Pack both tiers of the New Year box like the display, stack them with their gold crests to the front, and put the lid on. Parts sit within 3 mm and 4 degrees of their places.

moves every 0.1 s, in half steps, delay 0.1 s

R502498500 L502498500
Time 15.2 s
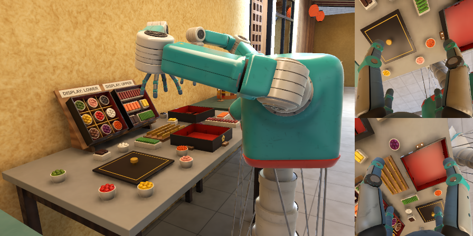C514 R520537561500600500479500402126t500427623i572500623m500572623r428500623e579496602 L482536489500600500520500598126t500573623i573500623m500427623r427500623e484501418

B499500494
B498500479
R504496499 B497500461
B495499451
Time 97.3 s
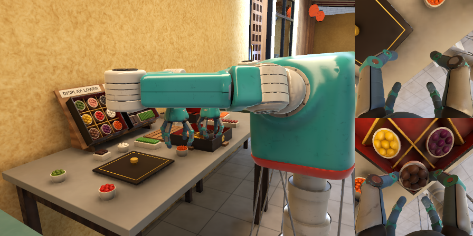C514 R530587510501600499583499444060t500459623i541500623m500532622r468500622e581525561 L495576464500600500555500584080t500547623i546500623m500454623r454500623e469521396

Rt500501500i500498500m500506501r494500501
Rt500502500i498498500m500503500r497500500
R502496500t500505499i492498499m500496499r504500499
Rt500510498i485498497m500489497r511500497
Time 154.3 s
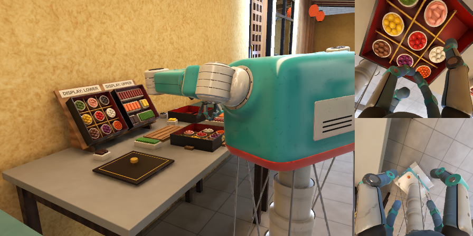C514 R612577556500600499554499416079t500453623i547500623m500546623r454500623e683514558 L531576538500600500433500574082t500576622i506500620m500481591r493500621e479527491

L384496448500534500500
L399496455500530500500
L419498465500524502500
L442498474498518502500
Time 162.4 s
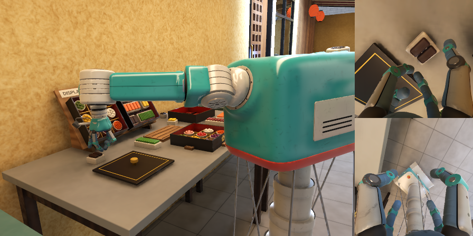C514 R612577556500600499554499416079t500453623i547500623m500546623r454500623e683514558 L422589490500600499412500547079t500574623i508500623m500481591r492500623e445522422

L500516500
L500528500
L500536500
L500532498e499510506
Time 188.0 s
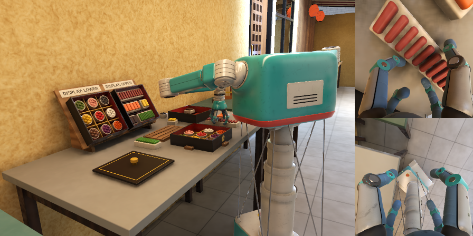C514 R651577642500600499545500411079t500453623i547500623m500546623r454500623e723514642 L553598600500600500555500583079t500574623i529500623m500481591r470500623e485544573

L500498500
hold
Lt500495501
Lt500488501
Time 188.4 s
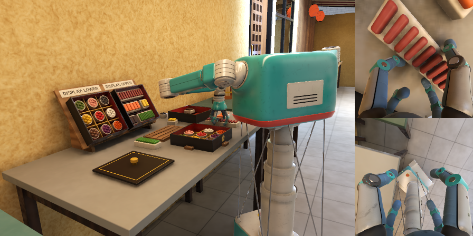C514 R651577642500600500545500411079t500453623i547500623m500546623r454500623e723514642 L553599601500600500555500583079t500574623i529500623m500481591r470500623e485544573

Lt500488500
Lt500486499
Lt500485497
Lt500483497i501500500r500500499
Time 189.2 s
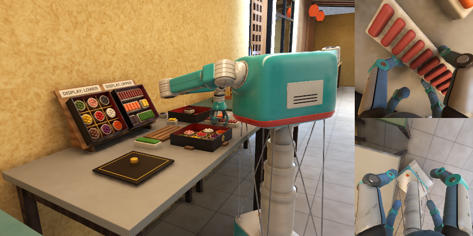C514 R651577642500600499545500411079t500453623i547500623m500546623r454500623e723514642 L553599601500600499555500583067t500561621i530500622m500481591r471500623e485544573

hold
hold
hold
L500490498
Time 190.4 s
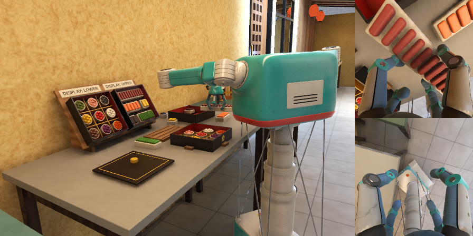C514 R651577642500600500545500411079t500453623i547500623m500546623r454500623e723514642 L549578608501600499531500595068t500562625i530500622m500481591r471500623e485532576

L482492537502462500500
L479496545502454502500
L472496557500442502500
L469498563500436500500
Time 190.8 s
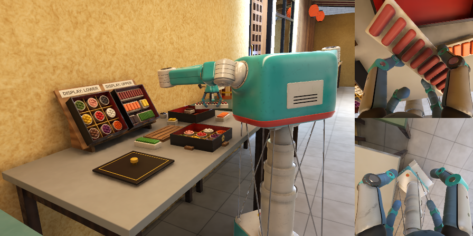C514 R651577642500600500545500411079t500453623i547500623m500546623r454500623e723514642 L544577619500600499496501600068t500562625i530500622m500481591r471500623e485531577

L468498565502434500500
L468496565502434500500
L466496565502434500500
L469500559502438500500
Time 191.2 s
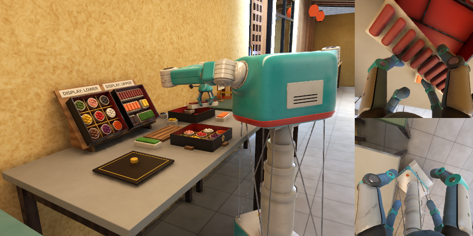C514 R651577642500600500545500411079t500453623i547500623m500546623r454500623e723514642 L537577634501600499448501585068t500562625i530500622m500481591r471500623e488531580

L473506552500448500500
L483514533500466502500
L493518513502484502500
L500512502
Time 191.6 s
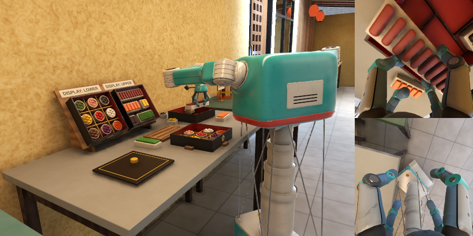C514 R651577642500600499545500411079t500453623i547500623m500546623r454500623e723514642 L532580643500600499422501563068t500562625i530500622m500481591r471500623e491532583

hold
hold
hold
L506500491
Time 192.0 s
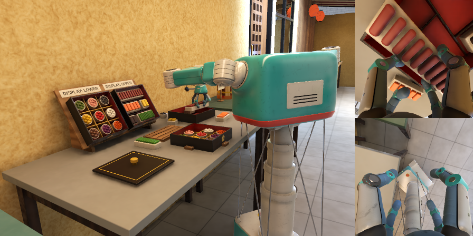C514 R651577642500600499545500411079t500453623i547500623m500546623r454500623e723514642 L532581644500600500422500562068t500562625i530500622m500481591r471500623e491533583

L511510484
L513524484502500498500
L511534488
L506536491500500500500
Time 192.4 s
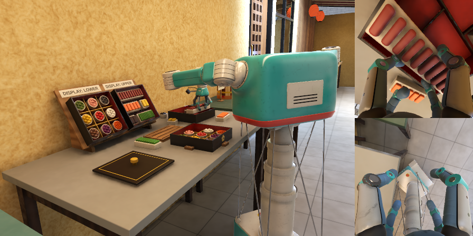C514 R651577642500600499545500411079t500453623i547500623m500546623r454500623e723514642 L534586641501600501422500562068t500562625i530500622m500481591r471500623e491535582

L503530495
L501524496
L500516498
L500506500
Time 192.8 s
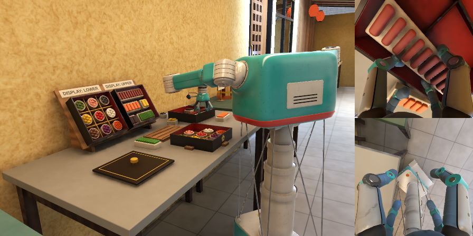C514 R651577642500600499545500411079t500453623i547500623m500546623r454500623e723514643 L534593640501600500422501563068t500562625i530500622m500481591r471500623e491539582

hold
hold
L500500498t500505498i500500501r499500501
Lt500514496i499500502
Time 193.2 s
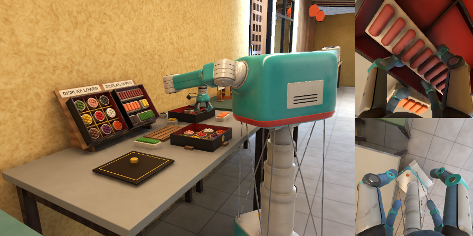C514 R651577642500600500545500411079t500453623i547500623m500546623r454500623e723514642 L535593641501600501422500562068t500562625i530500622m500481591r471500623e491539582

Lt500516495i499500503
Lt500513496r499500501
Lt500508497i499500500
L500498498i500500498r501500500
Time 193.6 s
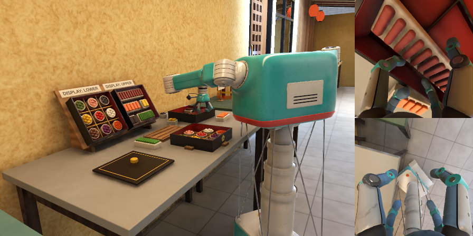C514 R651577642500600499545500411079t500453623i547500623m500546623r454500623e723514643 L534593640501600501422500563084t500579620i530500625m500481591r469500624e491540582

Lt500501500r501500499
hold
hold
L500492498
L500482498
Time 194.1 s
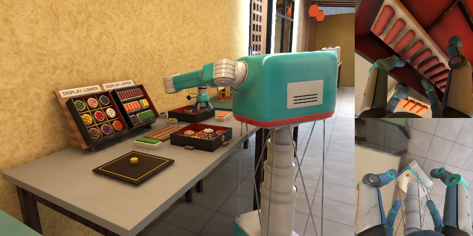C514 R651577642500600500545500411079t500453623i547500623m500546623r454500623e723514643 L534593640501600500422500563087t500581619i530500623m500481591r470500623e491540582

L500470500t500497501
L500464500t500493503
L500468500t500492503
L500478498t500493502
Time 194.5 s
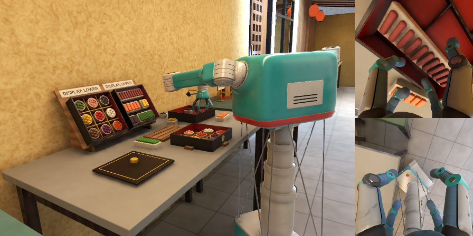C514 R651577642500600500545500411079t500453623i547500623m500546623r454500623e723514643 L534588641501600501422500562082t500576621i530500623m500481591r470500623e490537582

Lt500495501
hold
hold
Lt500482502
hold
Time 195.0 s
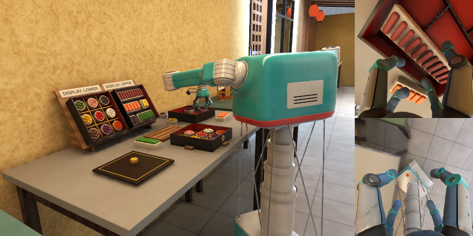C514 R651577642500600499545500411079t500453623i547500623m500546623r454500623e723514643 L534586640501600501422500562076t500570623i530500623m500481591r470500623e490536582

Lt500483500
Lt500489498
hold
hold
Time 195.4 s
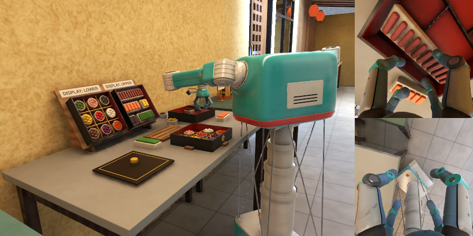C514 R651577642500600499545500411079t500453623i547500623m500546623r454500623e723514643 L534586640501600501422500562056t500550624i530500623m500481591r470500623e490536582

Lt500499500
hold
hold
L491496504
L479496512
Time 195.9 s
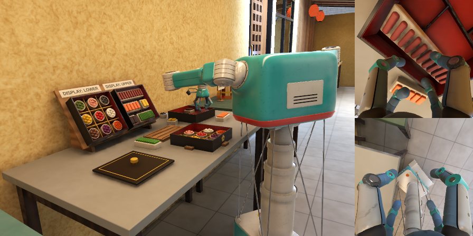C514 R651577642500600500545500411079t500453623i547500623m500546623r454500623e723514642 L534586641501600500422500563052t500546623i530500623m500481591r470500623e490536582

L463494523
L451494531
L450496533
L457500530
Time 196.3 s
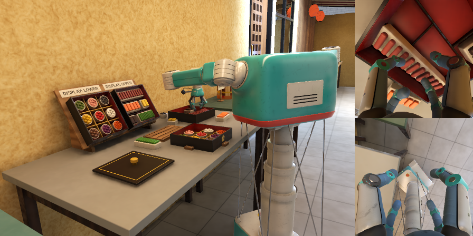C514 R651577642500600500545500411079t500453623i547500623m500546623r454500623e723514643 L525586646501600500422501562052t500546623i530500623m500481591r470500623e490535582

L467508524
L476516516
L489528506
L500538498
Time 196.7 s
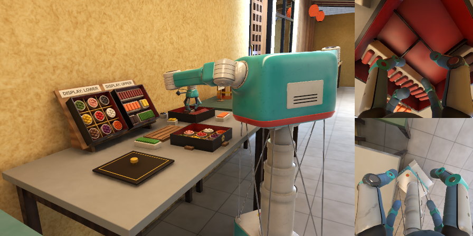C514 R651577642500600500545500411079t500453623i547500623m500546623r454500623e723514642 L519588651501600500422501563052t500546623i530500623m500481591r470500623e492535583

L507534493
L510520492
L513508488
L513502486
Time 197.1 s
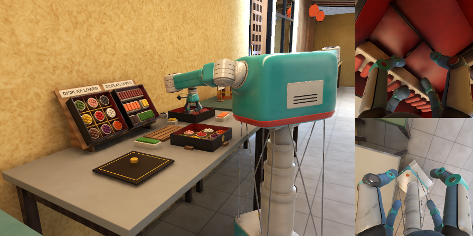C514 R651577642500600500545500411079t500453623i547500623m500546623r454500623e723514642 L520595650501600501422500563052t500546623i530500623m500481590r470500623e492539583

L513500488
L512500490
L510500490
L508498491i500500501
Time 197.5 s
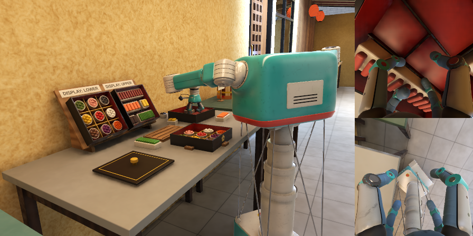C514 R651577642500600499545500411079t500453623i547500623m500546623r454500623e723514643 L523595648501600501422501563052t500546623i530500623m500481590r470500623e491539582

hold
hold
Li501500500
hold
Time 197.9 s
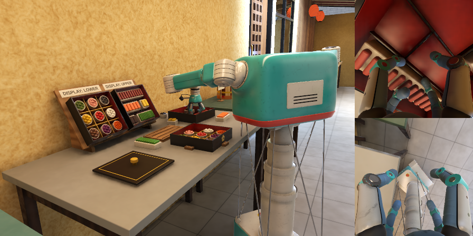C514 R651577642500600499545500411079t500453623i547500623m500546623r454500623e723514643 L523595648501600500422500563052t500546623i530500624m500481591r470500623e491539582

Li501500499
Li500500499
L503498496
hold
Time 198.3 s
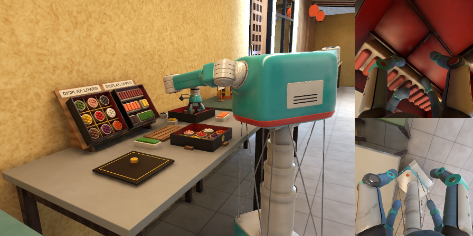C514 R651577642500600500545500411079t500453623i547500623m500546623r454500623e723514642 L523595648501600501422500563052t500546623i530500623m500481591r470500623e491539582

Li500500501
hold
hold
L498486502
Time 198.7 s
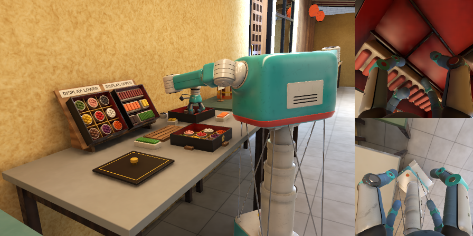C514 R651577642500600500545500411079t500453623i547500623m500546623r454500623e723514642 L524596647501600501422500563052t500546623i530500623m500481591r470500623e491539582

L495472503
L495456503i500500499
L498444502
L500448498
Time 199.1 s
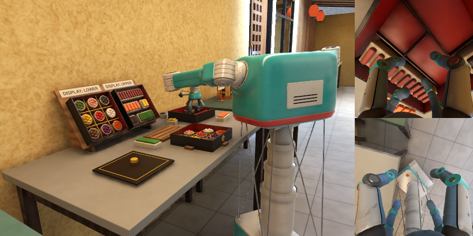C514 R651577642500600499545500411079t500453623i547500623m500546623r454500623e723514642 L523589648501600501422500563052t500546623i530500623m500481591r470500623e491537582

L499460494
L491464482500506500500
L485464472500510500500
L484476468500510500500
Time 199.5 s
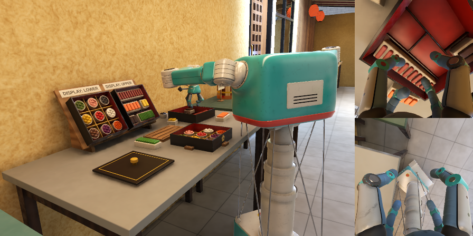C514 R651577642500600499545500411079t500453623i547500623m500546623r454500623e723514642 L521580646501600501424500565052t500546623i530500623m500481591r470500623e489532581

L483488466500512500500
L475496454500516500500
L466498438500520500500
L454498417500528500500
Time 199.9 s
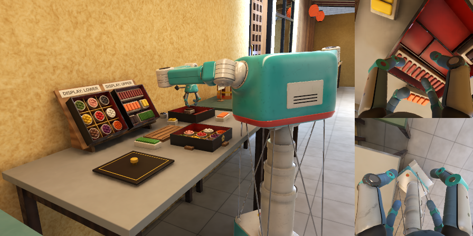C514 R651577642500600499545500411079t500453623i547500623m500546623r454500623e723514642 L516578637501600501431500573052t500546623i530500623m500481591r470500623e483530574

L445498399500534502500
L439496389500538502500
L437496387498540500500
L439496387498538500500
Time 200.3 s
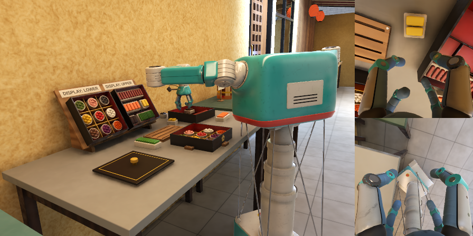C514 R651577642500600499545500411079t500453623i547500623m500546623r454500623e723514642 L504578615500600501453499588052t500546623i530500623m500481591r470500623e473527552

L443498392500536500500
L450498408500532500500
L460496426498526500500
L472496449498518500500
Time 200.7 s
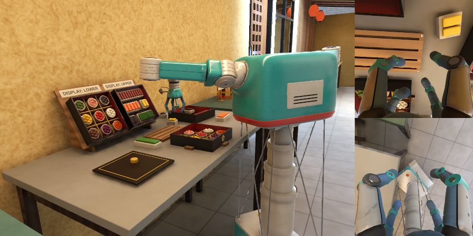C514 R651577642500600499545500411079t500453623i547500623m500546623r454500623e723514643 L492578593500600500477500597052t500546623i530500623m500481591r470500623e470517526

L479498463500514500500
L476498458500516500500
L467498442500520500500
L456496417500528500500
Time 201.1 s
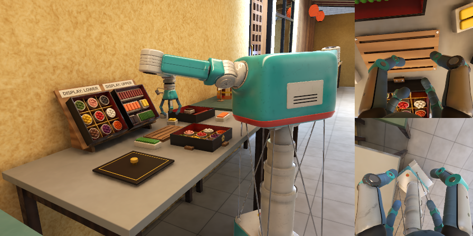C514 R651577642500600499545500411079t500453623i547500623m500546623r454500623e723514642 L486578583500600500490500599052t500546623i530500623m500481591r470500623e472509515

L445496399500534502500
L439496391500538502500
L437498389500540500500e561434443
L437498387500540500500
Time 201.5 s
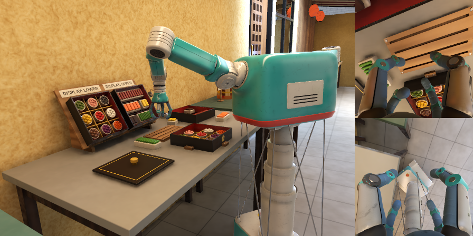C514 R651577642500600499545500411079t500453623i547500623m500546623r454500623e723514642 L473578561500600500516500599052t500546623i530500623m500481591r470500623e483492500

L437498387500540500500
L442500394498538500500
L448508406498536500500
L462530429500526500500
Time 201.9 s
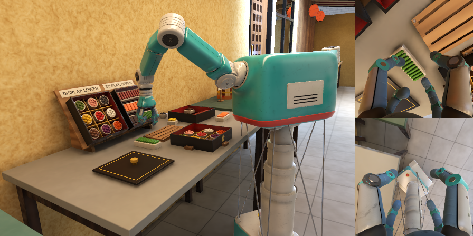C514 R651577642500600500545500411079t500453623i547500623m500546623r454500623e723514643 L460579537500600500543500590052t500546623i530500623m500481591r470500623e494483491

L475546454500516500500
L488544477498510500500
L495530493
L500514498
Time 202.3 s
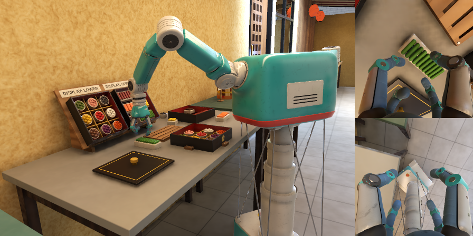C514 R651577642500600500545500411079t500453623i547500623m500546623r454500623e723514642 L455588529501600500553500585052t500546623i530500623m500481591r470500623e493485490

hold
L500498500
hold
Lt500510500
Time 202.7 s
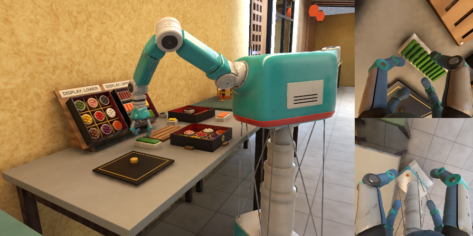C514 R651577642500600500545500411079t500453623i547500623m500546623r454500623e723514642 L455589528500600499553500585052t500546623i530500623m500481591r470500623e492486491

Lt500507502
Lt500506502
Lt500505502
Lt500507501
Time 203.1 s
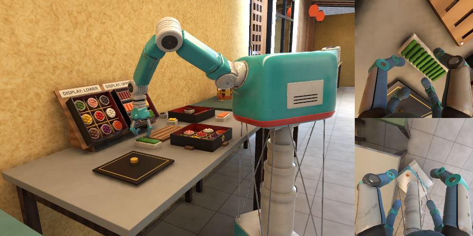C514 R651577642500600500545500411079t500453623i547500623m500546623r454500623e723514642 L455589529500600499553500585060t500554625i530500623m500481591r470500623e491486491

Lt500509500
Lt500509499
Lt500509498
Lt500509498
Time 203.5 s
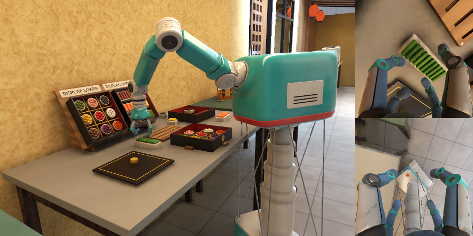C514 R651577642500600500545500411079t500453623i547500623m500546623r454500623e723514642 L455589529500600499553500585070t500565625i530500623m500481591r470500623e491486491

Lt500508498
hold
hold
L504504489
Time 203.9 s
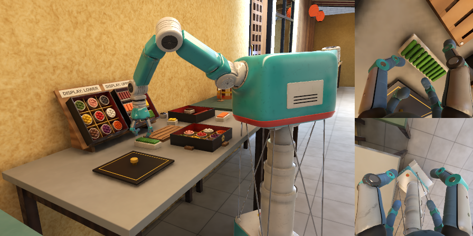C514 R651577642500600500545500411079t500453623i547500623m500546623r454500623e723514642 L455589529500600499553500585079t500574623i530500623m500481591r470500623e491486491

L506512479
L507524475502500502500
L508534479
L504534489
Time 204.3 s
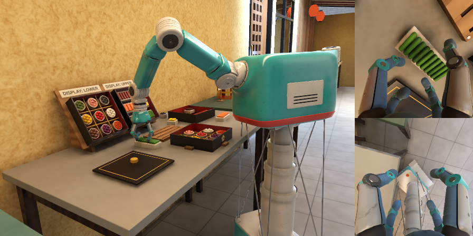C514 R651577642500600500545500411079t500453623i547500623m500546623r454500623e723514642 L456593524499600500553500585080t500574623i530500623m500481591r470500623e492486491

L501528496
L500516498
hold
hold
